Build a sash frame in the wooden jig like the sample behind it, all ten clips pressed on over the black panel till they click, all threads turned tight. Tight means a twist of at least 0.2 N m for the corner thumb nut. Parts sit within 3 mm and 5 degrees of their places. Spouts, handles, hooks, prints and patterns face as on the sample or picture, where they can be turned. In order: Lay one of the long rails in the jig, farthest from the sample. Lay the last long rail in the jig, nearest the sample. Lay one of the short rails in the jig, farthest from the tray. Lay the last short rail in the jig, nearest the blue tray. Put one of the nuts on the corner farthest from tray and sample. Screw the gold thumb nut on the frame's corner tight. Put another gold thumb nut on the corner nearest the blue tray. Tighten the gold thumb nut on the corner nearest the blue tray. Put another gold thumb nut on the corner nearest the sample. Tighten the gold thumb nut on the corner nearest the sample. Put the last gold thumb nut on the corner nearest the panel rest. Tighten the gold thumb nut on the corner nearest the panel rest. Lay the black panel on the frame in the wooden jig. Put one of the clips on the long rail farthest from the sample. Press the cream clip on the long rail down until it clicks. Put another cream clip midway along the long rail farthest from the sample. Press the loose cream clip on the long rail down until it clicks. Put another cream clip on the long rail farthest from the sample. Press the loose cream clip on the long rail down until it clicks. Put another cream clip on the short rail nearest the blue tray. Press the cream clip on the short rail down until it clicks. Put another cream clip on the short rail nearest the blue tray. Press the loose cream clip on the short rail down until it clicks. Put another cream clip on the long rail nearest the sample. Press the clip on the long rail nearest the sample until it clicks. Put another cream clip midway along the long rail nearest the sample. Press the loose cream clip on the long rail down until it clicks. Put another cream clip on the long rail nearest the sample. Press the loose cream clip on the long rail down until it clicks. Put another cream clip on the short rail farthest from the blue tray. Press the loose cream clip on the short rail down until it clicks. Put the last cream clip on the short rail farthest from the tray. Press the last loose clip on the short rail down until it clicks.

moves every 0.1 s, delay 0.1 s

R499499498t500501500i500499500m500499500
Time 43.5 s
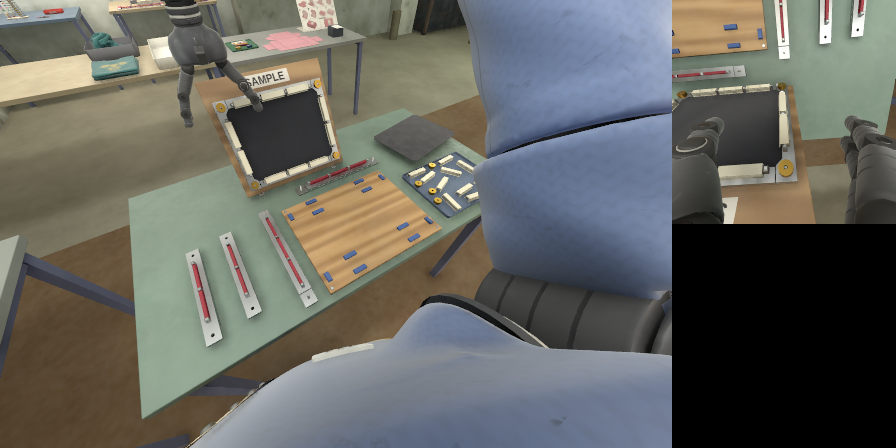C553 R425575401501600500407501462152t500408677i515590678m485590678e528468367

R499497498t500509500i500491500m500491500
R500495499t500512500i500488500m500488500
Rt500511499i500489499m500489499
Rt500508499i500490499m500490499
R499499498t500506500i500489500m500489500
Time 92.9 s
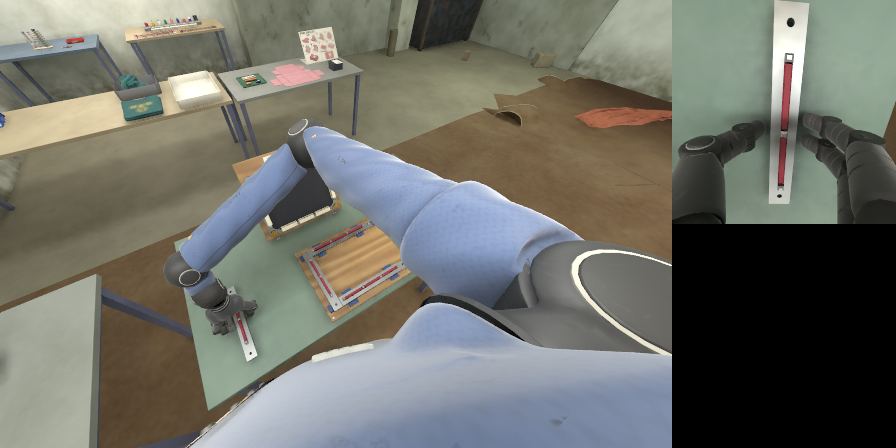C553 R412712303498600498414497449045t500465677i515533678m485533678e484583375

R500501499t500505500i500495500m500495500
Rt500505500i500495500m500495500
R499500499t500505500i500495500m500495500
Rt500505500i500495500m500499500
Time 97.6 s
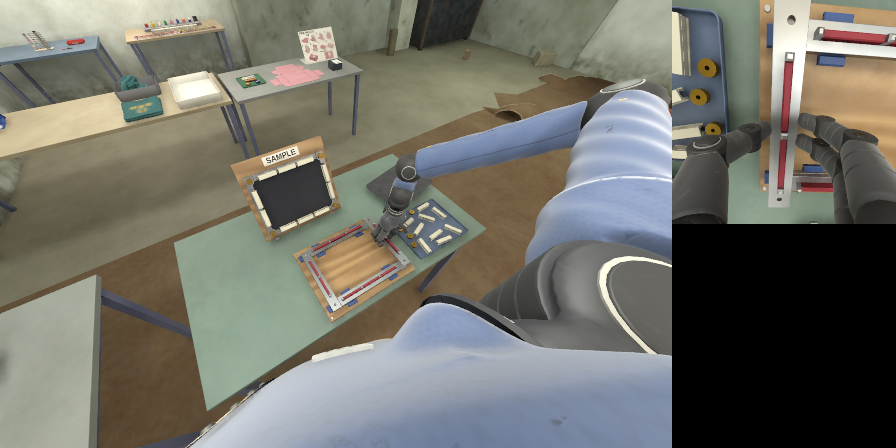C553 R553702381498600498414497449030t500473676i515526678m485526678e642557359

hold
R499498499
R498497500
hold
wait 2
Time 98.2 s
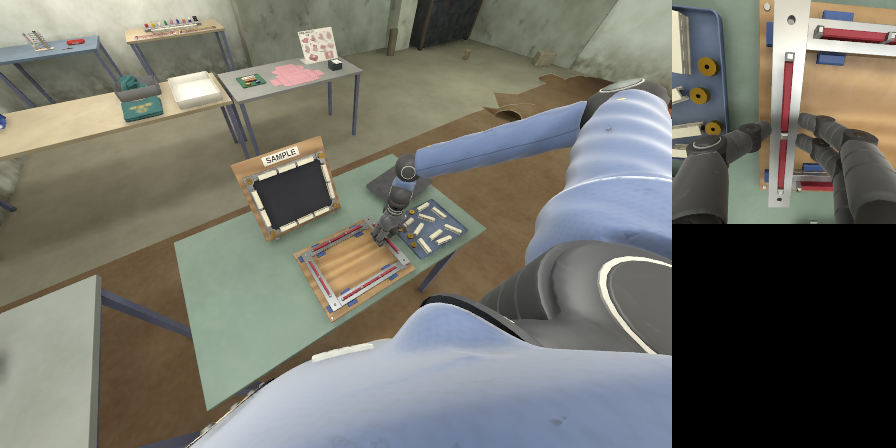C553 R552702382498600498414497449030t500473676i515526678m485526678e642557359

R499500498
R499503498500500501500
R499508499
R499511499
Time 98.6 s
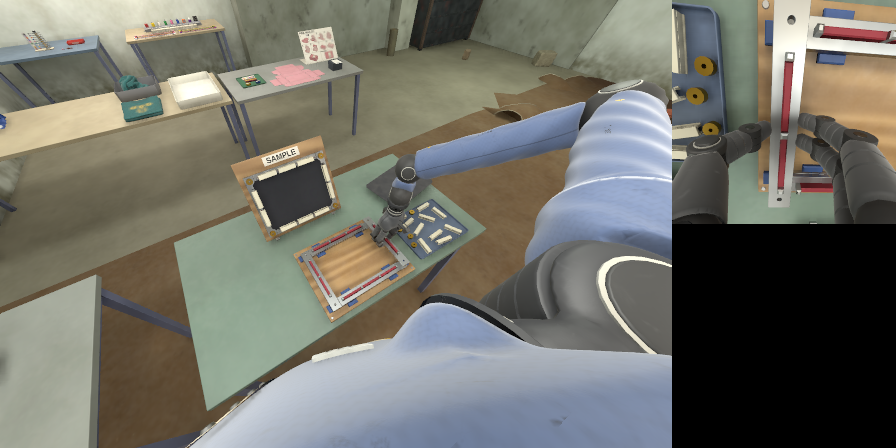C553 R552704382497600498414496449030t500473676i515526678m485526678e642558360

R499512498
R499510499
R499507499
R500504498
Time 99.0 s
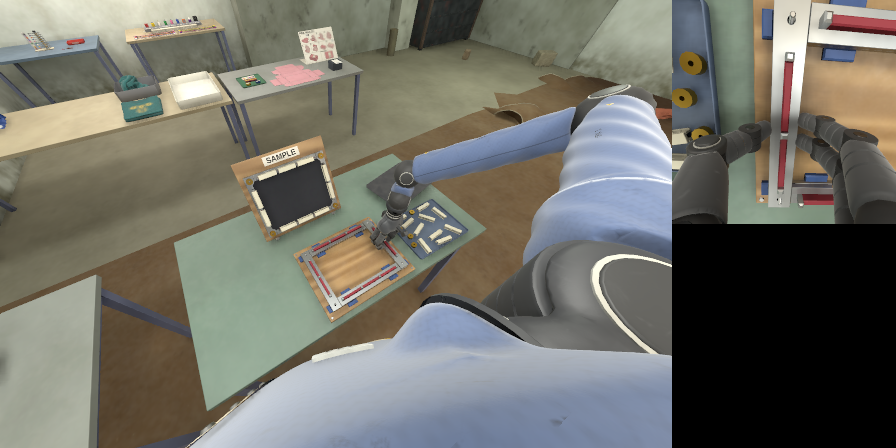C553 R552710382497600498414496449030t500473676i515526678m485526678e640560361

R500501498
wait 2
R499500499t500509497i500493498m500492498
R499499499t500501500i500499500m500499500
Rt500498500i500501500m500501500
Rt500497500i500503500m500503500
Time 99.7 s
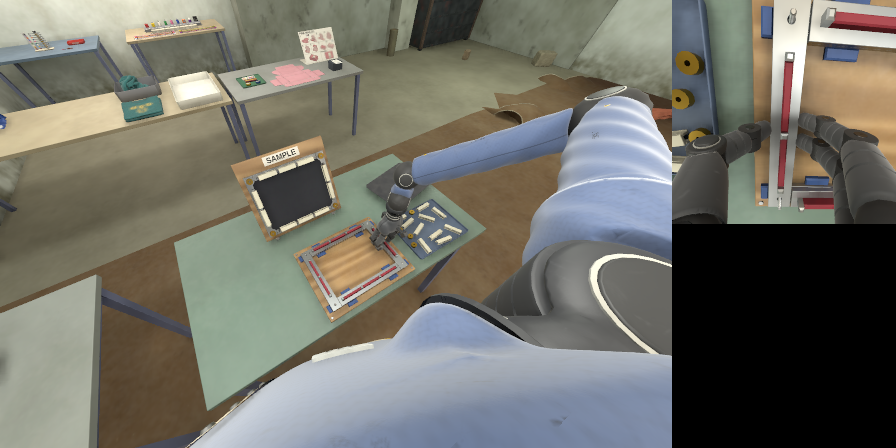C553 R552710382497600498414497449034t500471676i515528678m485528678e640561361

Rt500496500i500504500m500504500
Rt500496500i500504500m500504500
Rt500496500
hold
Rt500497501
